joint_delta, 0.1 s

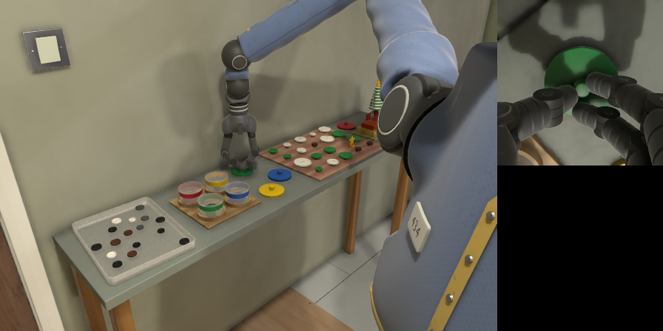R joints 20 118 -49 111 -57 15 -83, 378 -818 37, -1 0 -100, -100 -3 1, 0, tips 0 -14 176, 15 15 179, -15 3 175. Torso joints 553. Base. Camera 387 376 612, -2 -90 -44, -100 4 -3

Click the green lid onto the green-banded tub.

R502513511503491513500499t500506498i500489497m500502502
